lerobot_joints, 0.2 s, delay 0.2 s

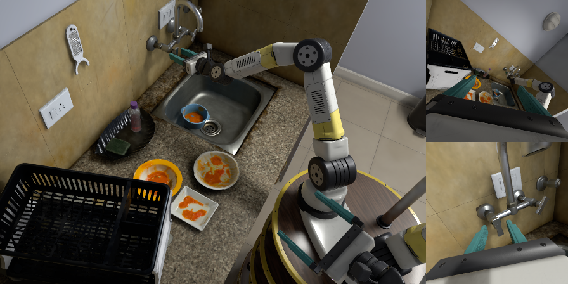R joints 88 32 39 102 20 -36 143, 459 -834 1102, 45 -86 -26, -89 -45 -4, 50. L joints 6 -21 -13 121 64 83 104, 394 74 1367, 33 -91 -24, -82 -40 41, 110. Camera 750 333 2072, -25 -56 -79, -95 28 10
{"right_j1.pos": 88.0, "right_j2.pos": 32.1, "right_j3.pos": 39.3, "right_j4.pos": 101.5, "right_j5.pos": 19.7, "right_j6.pos": -36.1, "right_j7.pos": 143.3, "right_grip.pos": 46, "left_j1.pos": 5.8, "left_j2.pos": -21.3, "left_j3.pos": -13.0, "left_j4.pos": 121.0, "left_j5.pos": 63.9, "left_j6.pos": 82.6, "left_j7.pos": 103.7, "left_grip.pos": 100}

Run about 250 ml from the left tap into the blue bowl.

{"right_j1.pos": 86.3, "right_j2.pos": 34.7, "right_j3.pos": 38.2, "right_j4.pos": 97.1, "right_j5.pos": 20.8, "right_j6.pos": -34.8, "right_j7.pos": 141.6, "right_grip.pos": 9, "left_j1.pos": 5.8, "left_j2.pos": -21.3, "left_j3.pos": -13.1, "left_j4.pos": 121.0, "left_j5.pos": 63.8, "left_j6.pos": 82.6, "left_j7.pos": 103.7, "left_grip.pos": 100}
